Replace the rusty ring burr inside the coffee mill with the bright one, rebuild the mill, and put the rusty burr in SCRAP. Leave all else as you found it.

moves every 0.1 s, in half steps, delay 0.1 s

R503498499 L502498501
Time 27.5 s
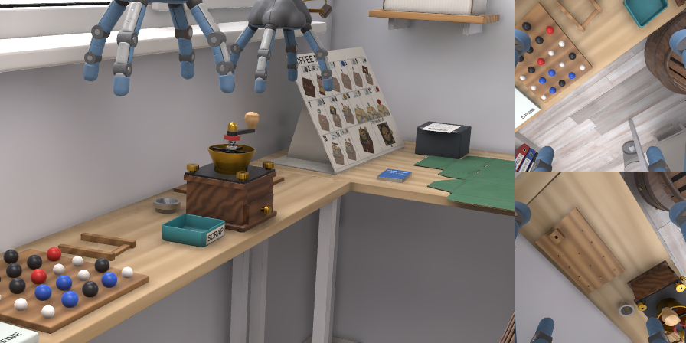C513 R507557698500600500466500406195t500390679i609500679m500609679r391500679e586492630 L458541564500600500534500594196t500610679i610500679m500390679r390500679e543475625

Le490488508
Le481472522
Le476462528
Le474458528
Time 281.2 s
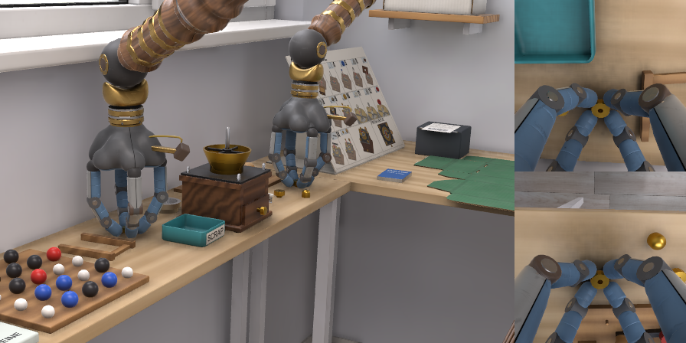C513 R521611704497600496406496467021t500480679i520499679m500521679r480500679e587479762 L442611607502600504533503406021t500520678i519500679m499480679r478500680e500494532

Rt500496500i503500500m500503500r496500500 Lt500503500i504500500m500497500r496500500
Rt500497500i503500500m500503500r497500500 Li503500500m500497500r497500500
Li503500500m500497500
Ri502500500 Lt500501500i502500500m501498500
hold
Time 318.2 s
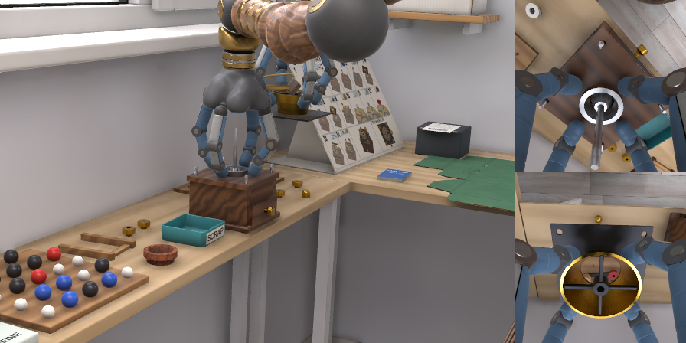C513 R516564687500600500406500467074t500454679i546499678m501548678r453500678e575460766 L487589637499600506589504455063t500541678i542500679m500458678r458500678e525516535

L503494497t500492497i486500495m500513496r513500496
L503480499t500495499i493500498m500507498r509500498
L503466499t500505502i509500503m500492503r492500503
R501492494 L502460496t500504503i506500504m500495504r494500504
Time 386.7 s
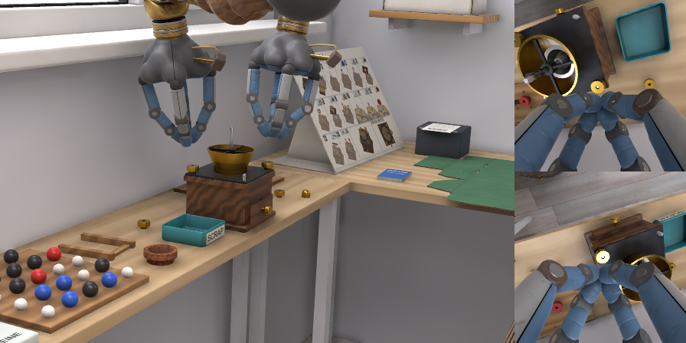C513 R506576651487598486402485488009t500485679i512499678m501513679r489499678e570487746 L463577627514598513510512401011t500515679i511500678m501485679r492500677e510503530

R512554569511470496500t500490500i513500501m501513500r485500501 L454566475490476508500i514500501m500489500r483499502
R515556573509470495500m500510501e498470523 L455570473489478510500i510500501
R515554573509470495500r495500501 L455570473489478510500
R513552572509470495500m499501500r499500500 L463560476491480509500m500499500r498500500e494502522
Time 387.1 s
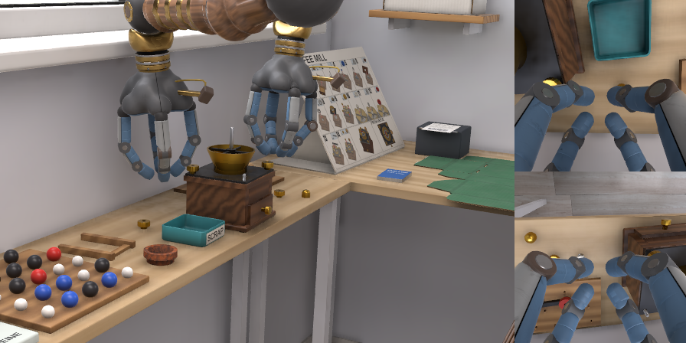C513 R508590669494599491408491462030t500475679i525499679m501525679r475499679e571481752 L451595620506600506529504404031t500525678i524500679m501474679r475499679e510505535

R514552570510470493500 L471546482493482510500r500501500e495500520
R512546560508470493500t500501500i499501500r501501500 L482526487494486508500t500499500m499501500
R509536546507472494500m499499500
R507520528503482497500
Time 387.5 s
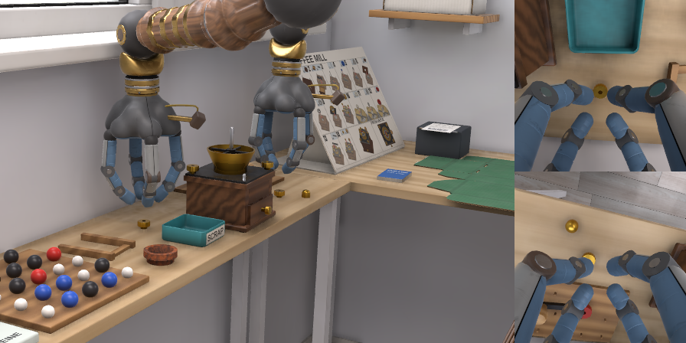C513 R510599681499600496417497444030t500476679i524500679m500525679r475500679e569477753 L447600618502600502536502407030t500525678i525500679m500475679r475500679e510506537

R503504508501494498500 L503498499
hold
hold
hold
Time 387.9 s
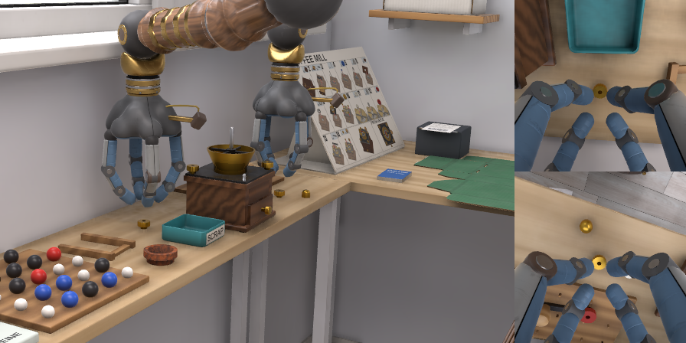C513 R511600682500600496419498442028t500476679i524500679m500524679r476500679e569476753 L447600618501600503536502407030t500524678i525500679m500475679r475500679e510506537

hold
hold
R503500497 L501498498
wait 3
R500520500502500501500 L502518501
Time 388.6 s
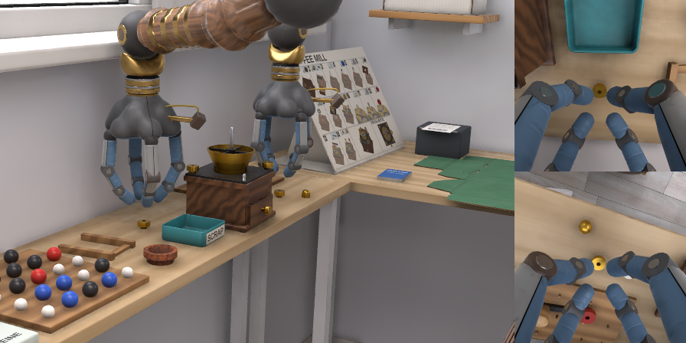C513 R511600682500600496419498442028t500476679i524500679m500524679r476500679e569477753 L447600618501600502536502407030t500524678i525500679m500475679r475500679e510506537

R500538500 L504538502502500501500
R500538500 L504540502
R499530502501500503500 L502530501
R501528498e495512487 L504528502
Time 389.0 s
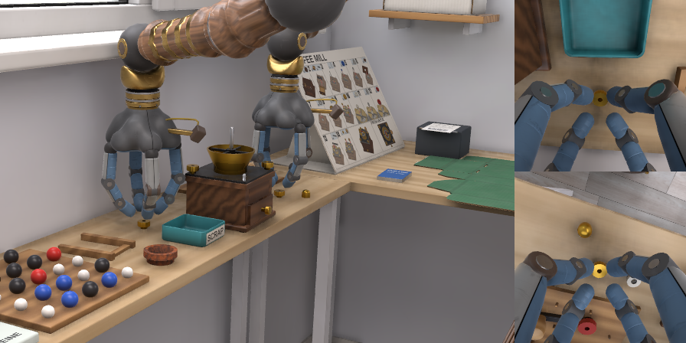C513 R510607682500600497419498442028t500476679i524500679m500524679r476500679e569481750 L447607618501600503536502407030t500524678i525500679m500475679r475500679e511507540

R503524499 L504524500
R502514501 L501514498
hold
hold
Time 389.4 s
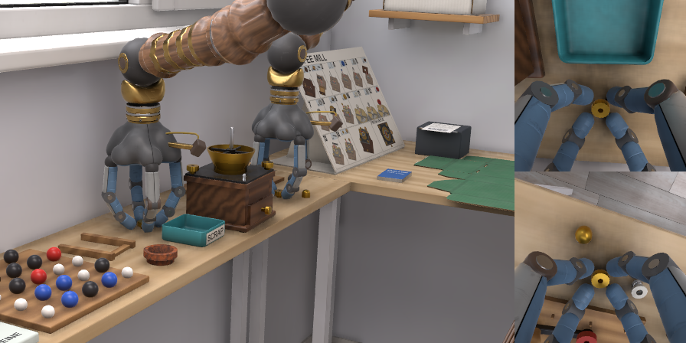C513 R510612682499600497419498442028t500476679i524500679m500524679r476500679e568483748 L447612619501600503536503407029t500524678i525500679m500475679r476500678e512508541

Rt500502500i498500500m500497500r503500500 Lt500499501i497500500m500503500r502500501
Rt500504500i496500500m500495500r505500500 Lt500496501i495500500m500505500r504500501
Rt500505500i496500500m500494500 L503500499m500505500
Rt500505500i495500500m500494500r505500500 Lt500495500i495500500m500506500r506500500
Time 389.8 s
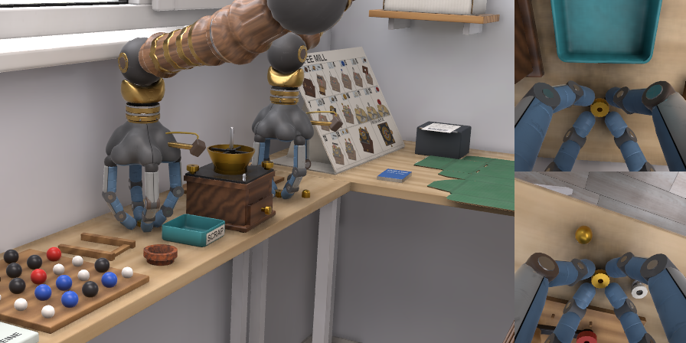C513 R510612682499600497419498442020t500480679i521500679m500520680r480500679e568483748 L447611619501600503536502407021t500520679i521500679m500480679r479500679e512508541

Rt500505500i495500500m500494499r505500500 Lt500494500i495500500m500506500r506500500
Rt500499500i499500500m500499499r505500500 Li499500500m500506500r501500500
Rt500503498i495500498m500493497r504500498 Lt500496497i494500496m500506496r506500496
Rt500509494i487500492m500484491r513500492 Lt500491494i485500491m500515490r515500491
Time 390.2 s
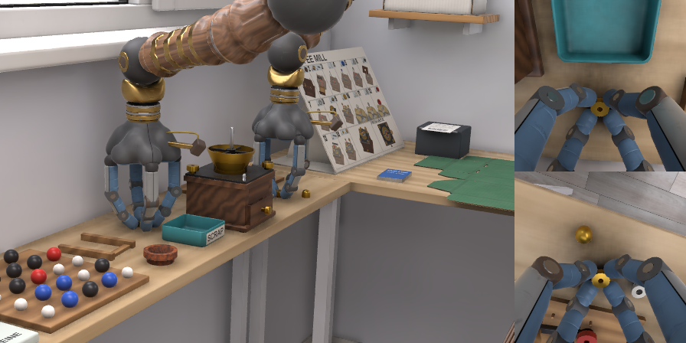C513 R510612682499600497419498442019t500480679i520500679m500519680r482500679e568483749 L447611618501600503536502407017t500518679i519500679m500481680r481499679e512508541

Rt500516491i478500487m500477486r520500487 Lt500485490i477500486m500523484r524501485
Rt500517491i476500486m500475485r522500486 Li477500486m500524485
Lt500485491m501522486
Ri477501486m501477486
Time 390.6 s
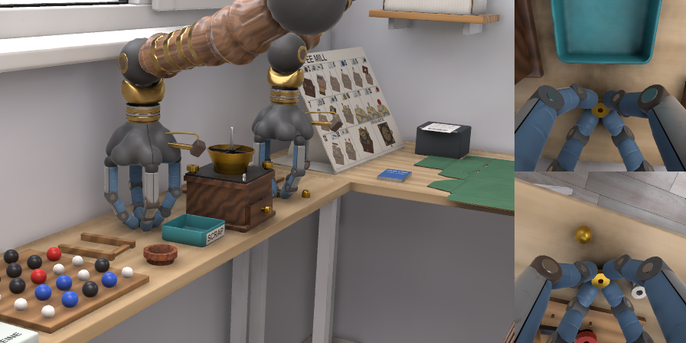C513 R510612682499600497419498442016t500482678i518499678m499517679r483500678e568483748 L447612618501600503536502407015t500518678i518501678m499483678r482500678e512508541

Li479499487
hold
hold
R501474498 L503474499
R499448497500498500500 L504448500
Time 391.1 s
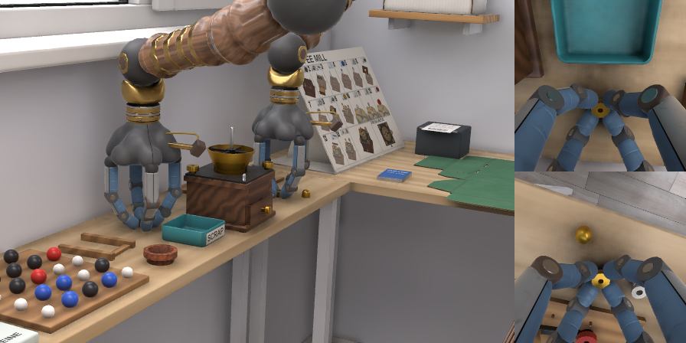C513 R510608682499600497419497441016t500482678i518500678m499517679r484500678e569482749 L447608619501600503536503407015t500518678i518501678m499483678r482500678e512508540

R488436488498490499500 L509432500502494501500e493490477
R472436474498482499500 L521428498503486499500e499494473
R458434463498478499500 L536428499501478498500e513504473
R448434456498476499500m502477486 L551430499501472498500
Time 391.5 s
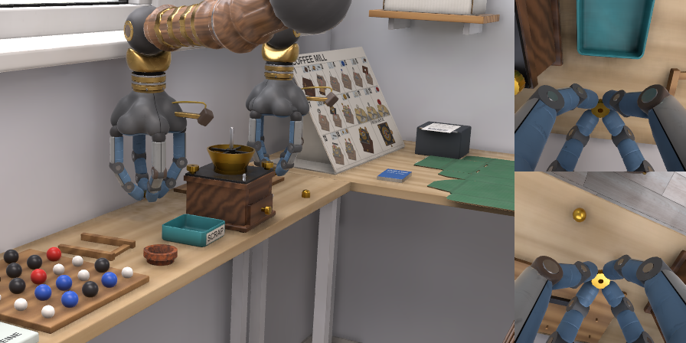C513 R503594676500600496428497431016t500482678i518500678m499517679r484500678e562474750 L453592619500600505547504412015t500518678i518501678m499483678r482500678e514508533

R441438451496474498500e436462468 L564434499502470501500
R441442451496476498500e435464463 L575440500503468499500
R439444450497476501500 L581450500503466499500
R438446449497474501500 L586458500501466498500
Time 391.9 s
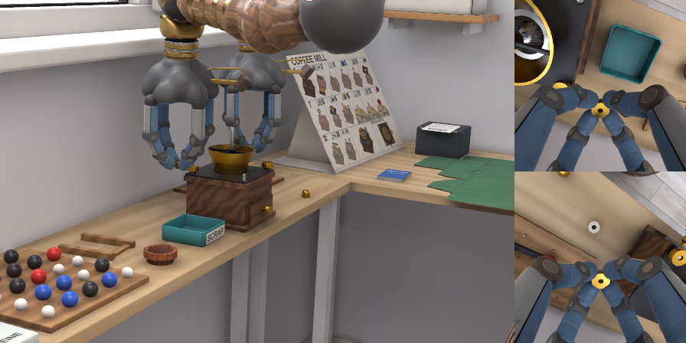C513 R491582666501600494441496420016t500482678i518500678m500517679r484500678e549466743 L467581619498600507565506425015t500518678i518501678m499483678r482500678e526515527

R439456450496474500500 L590464502501464498500e564534499
R446470455496474500500 L590472502503462497500e570536501
R463496470497480501500 L586486500503460497500t500485491i479498488m502522487e574536506
R483518485499488502500 L575498500502462496500
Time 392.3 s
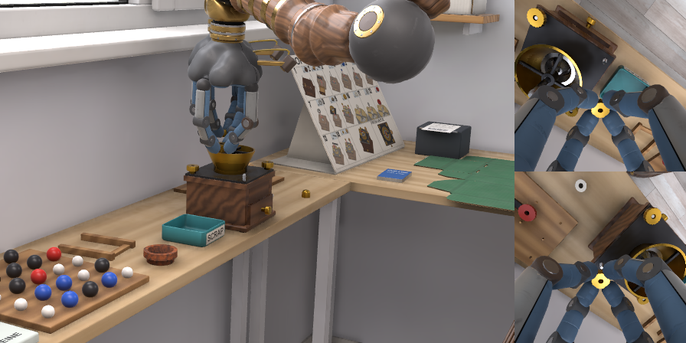C513 R479577655504600492458494409016t500482678i518500678m500517679r484500678e539463733 L488575619497600509586508450015t500518678i518500678m499483678r482500678e543523526

R497518497 L550514501501474498500
Rm503477486r521498487 L525526503501486498500
L510520502499494497500
hold
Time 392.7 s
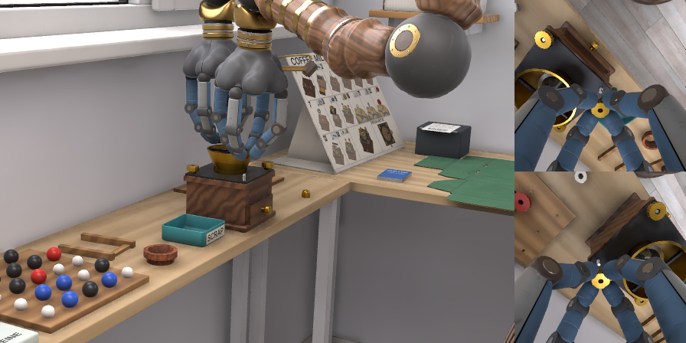C513 R478579655503600492459494409016t500482679i519500679m500517679r484500678e539464732 L492579619496599509591507459015t500517678i518500678m499483678r482499678e551526526

hold
hold
hold
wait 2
R502498501
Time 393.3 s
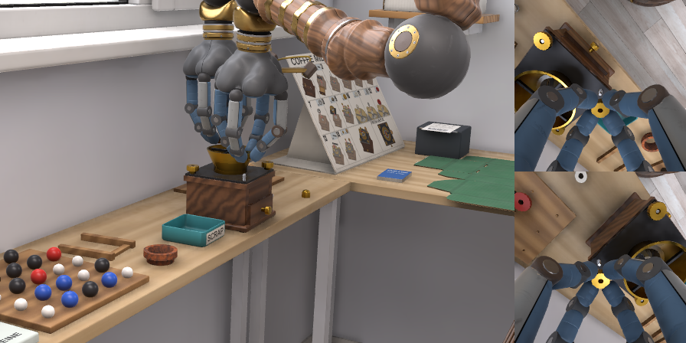C513 R478579655503600492459494409016t500482679i519500679m500517679r484500678e539464732 L492579619497600509591507459015t500517678i518500678m499483678r482499678e551526527

Lm503522487r523502486
hold
hold
Le489496495
Le469484481
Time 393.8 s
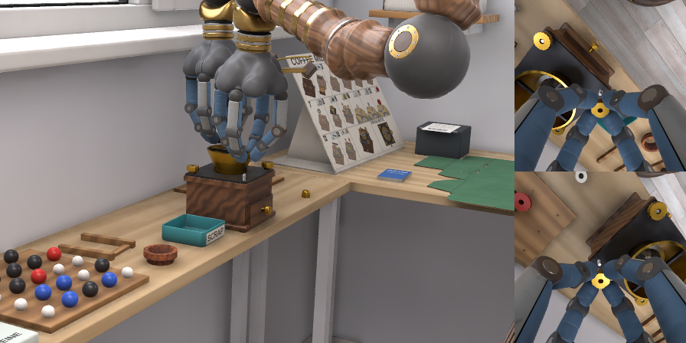C513 R478579655503600492459494409016t500482679i519500679m500517679r484500678e539464732 L492579619497600509591507459015t500517678i518500678m500483678r482500678e550526526

R502498501 Le455474473
Le449470472
Ri476501485m503477487r520498488 Le449468472
Le448466474
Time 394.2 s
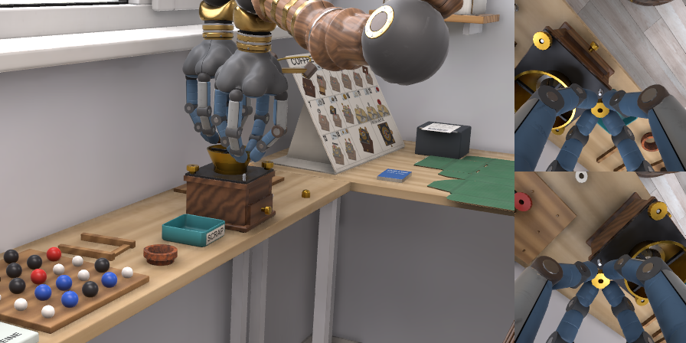C513 R478579655503600492459494409016t500482679i518500678m500517679r484500678e539464732 L492579619497600509591507459015t500517678i518500678m500483678r482500678e539519519

Le449464476
Le448462480
Le448460483
Le448460485
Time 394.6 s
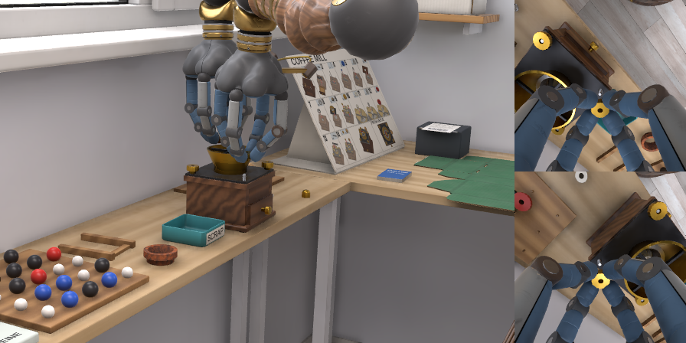C513 R478579655503600492459494409016t500482679i518500678m500517679r484500678e539464732 L492579619497600509591507459015t500517678i518500678m500483678r482500678e528511514

Le449458487
Le448456489
Le449454492
Le450452494
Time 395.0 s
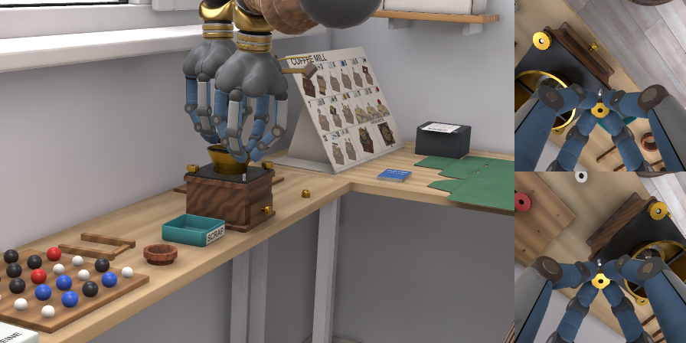C513 R478579655503600492459494409016t500482679i518500678m500517679r484500678e539464732 L492579619497600509591507459015t500517678i518500678m500483678r482500678e517501511

Le450452499
Le464466501
hold
hold
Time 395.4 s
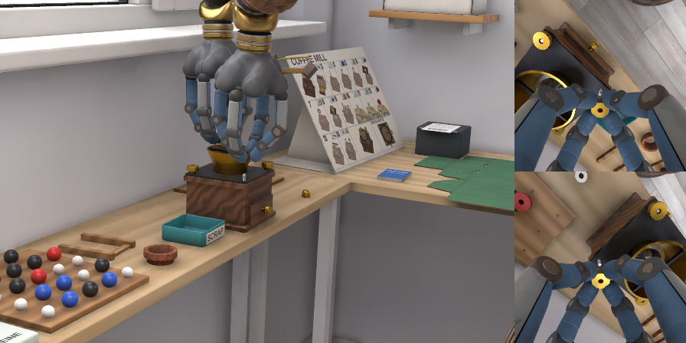C513 R478579655503600492459494409016t500482679i518500678m500517679r484500678e539464732 L492579619497600509591507459015t500517678i518500678m500483678r482500678e510494511

R504512500 L501510503
R504524500t501516490 L498524504
R503524497 L500524504
R503518497 L500518504
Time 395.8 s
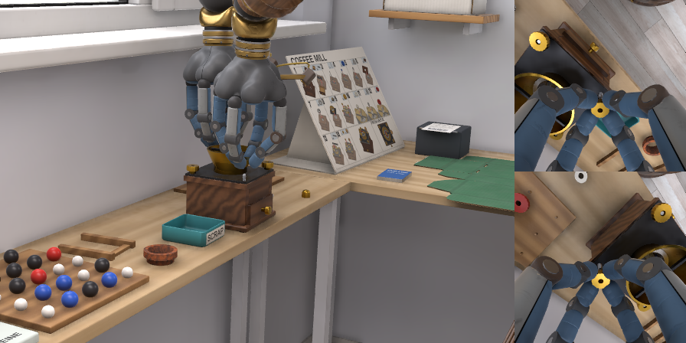C513 R479583655503600492459494409016t500482678i518500678m500518679r484500678e539467731 L492583620497600509591506459015t500517678i518500678m500483678r482500678e511495512

R503514499e496508489 L501514503
R502512501e497504492 L504512502
R502512501e499508493 L504512500
R504510500e499508493 L503512499
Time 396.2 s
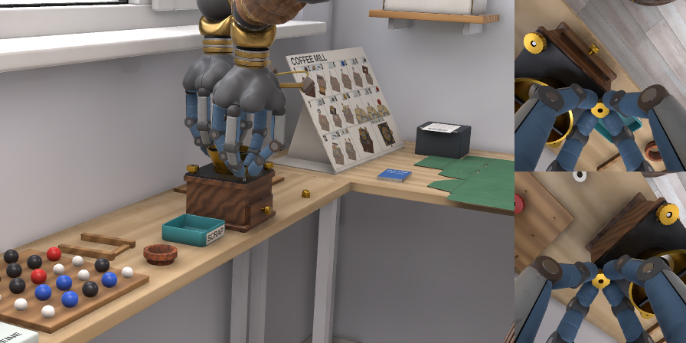C513 R479586655503600492459494409016t500482678i518500678m500518679r484500678e539468729 L492586620497600509591506459015t500517678i518500678m500483678r482500678e511497513

R504506500
L502500501
hold
hold
Rt501512494i481501489m503482490r515498492 Lt500489494i483499491m502517490r517502491
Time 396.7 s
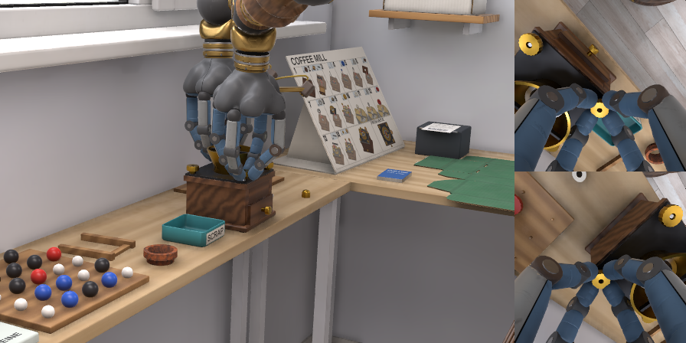C513 R479587655503600492459494409019t500481679i520500679m500519680r482500679e539468729 L492587620497600509591506459019t500519679i520500679m500481679r481500679e511497513

Rt500504498i493500497m501494497r505499498 Lt500496498i494499497m501506497r506501497
Rt500499500i501500500m500501500r499500500 Lt500501500i501500500m500499500r499500500
Rt500499500i501500500m500501500 Lt500501500i501500500m500499500r499500500
R502500501t500498499i502500499m500502499r499500499 Lt500502500i502500500m500498500r498500500
Rt500498499i502500499m500502499r498500499 Lt500502499i502500499m500498499r498500499
Rt500496500i504500500m500504500r496500500 Lt500503499i503500499m500496499r496500499
Rt500497500i503500500 Li503500500m500497500r497500500
Rt500499500m500502500 Li503500500
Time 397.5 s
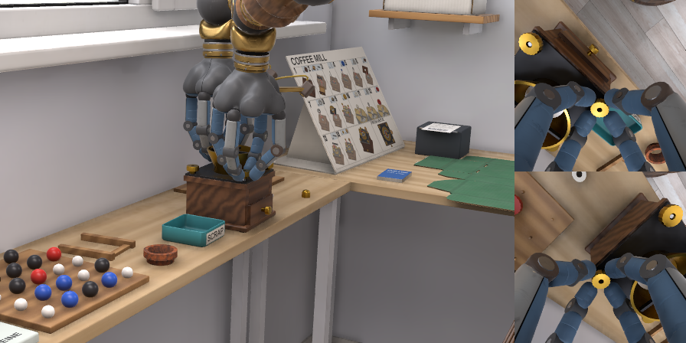C513 R479587655503600492459494409026t500477678i523500679m500523680r479500678e539469729 L492587620497600509591507459025t500522678i523500678m500478678r478500678e512497513

Li503499500
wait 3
Li501499501
hold
Li500499501
hold
hold
R502486501 L504486502
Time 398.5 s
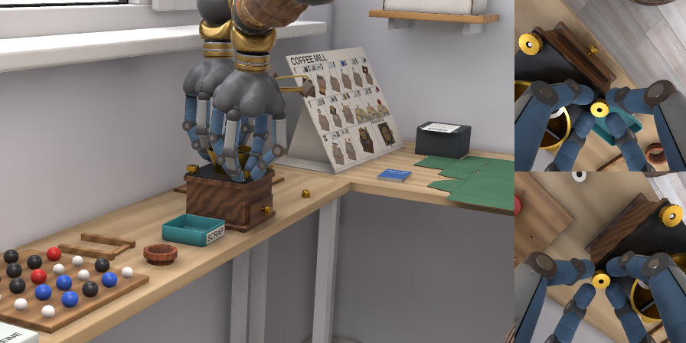C513 R479587655503600492459494409026t500477678i524500678m500523679r478500679e539469729 L492587620497600509591507459026t500523678i525500679m500477679r477500678e512497513

R501472503 L504472500i499499500
R502460505 L503462497m501500500e489484495
R503458503498494499500t500501501i498500500m500497500r502500500 L503460497500494500500t500500501i497500500m500503500r502500500e492488494
R501474503495464502500t500503501i496500500m500494500r504500500 L503474499503464497500t500497501i495500500m500505500r504500501e523518493
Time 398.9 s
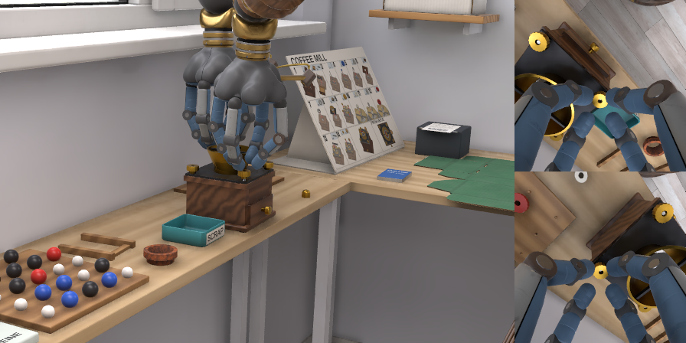C513 R478580656503600491460493408026t500477678i524500679m500523679r478500679e539464732 L492580620497599509592507461026t500523678i524499679m500477679r477500678e510495511

R504494502490434507500t500503501 L503492499510432493500i495501500e559550492
R504500502487424509500t500505500i495500500m500494499r505500500 L503502499513422491500t500496500i494500500m500505500r505500500
R504502500484424510500t500505500i495500500m500494499r505500500e497488505 L502504501516426490500t500495500i494500500m500505500r506500500
R504504500484426510500t500505500i495500500m500494500r505500500 L502504501518428491500i494500500m500505500r506500500
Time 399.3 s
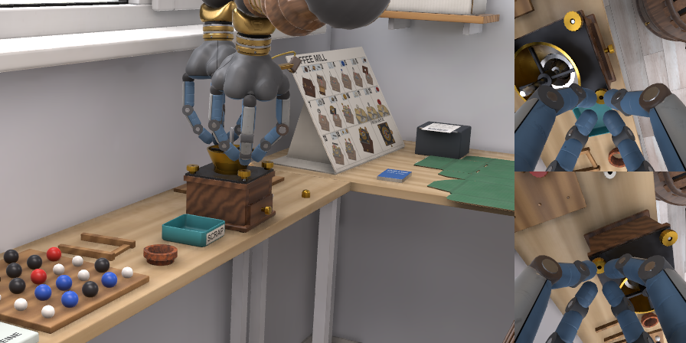C513 R479580655504598483522482404012t500483679i518500679m500515679r484500679e540462734 L492580620496598519598499522014t500517679i517500679m500484679r483500679e527507508

R502504501483426512500t500505500i495500500m500495500r505500500 L502504501518428489500t500496501i494500500m500506500r506500500
R504502500484426515500t500505500i495500500m500495500r505500500e512514508 L502502501516426485500t500495500i494500499m500506499r506500499
R504500502485424517500t500505500i495500500m500494500r505500500 L504502502513422482500t500495500i494500499m500506499r506500499
R502500501489420519500t500505500i495500500m500494500r506500500e504504502 L504502502509422480500t500494499i493500499m500506499r506500499e573546534
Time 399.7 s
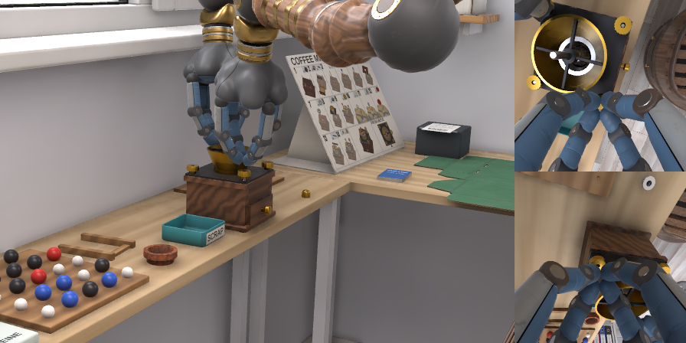C513 R479580655505597475567478429004t500488679i514500679m500512680r487500680e542463737 L492580620495596527573485566006t500513679i512500680m500488680r488500680e547519510

R504500502494420522500t500506499i494500499m500494499r507500499 L502500501506422478500t500494499m500506499r506500499
R503510499497442516500t500506499i493500499 L502510501503442484500t500494499m500506499
R503528499498476508500t500504497i494500497m500493496r507500496e498518486 L502528501t500495497i492500496m500508496r507500496
R503528499500520496500t500507497i491500496m500490495r510500495e499516488 L503528499497520507500t500494497i490500495m500510495r510500495
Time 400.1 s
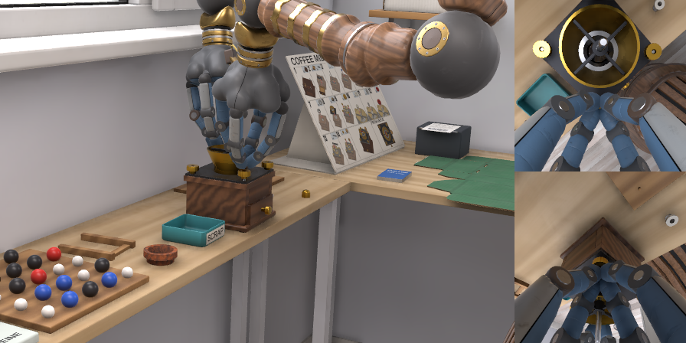C513 R479583655505596474591485462001t500490680i511501680m500511681r488501681e542464736 L492583620494596528541476588002t500512681i511501681m501490680r489501680e557524517

R503518499503562484500t500506497e500516491 L503518499496562518500
R503516499505584476500t500511495i486499493m500483491r517499491e503518493 L500516500495584524500i490499495m498507496
R505516498504590473500t500515492i480499488m500476486r524499486e504516495 L497516501495590526500r508497496
R505516498504590473500t500514491i479498487m500476485r524499485e504518495 L496516500495592526500i491499495r507497496
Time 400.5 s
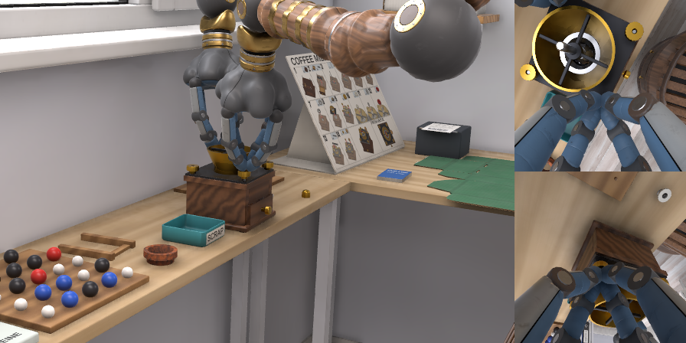C513 R478583655504596474556476421000t500492679i511502680m500511681r489501681e542465736 L493583620494596528582489555003t500513681i511502681m500491680r491502679e544516508

R509516495504590473500e521544497 L497514501495592526500t500493496
R510514493504592473500i479498487e546584495 L497514501496592527500i491500495m499506497r506496497
R509512495503592475500e549582494 L497514503496592527500t500494496
R510512498503592475500r523499486 L497512503496592527500r505495497
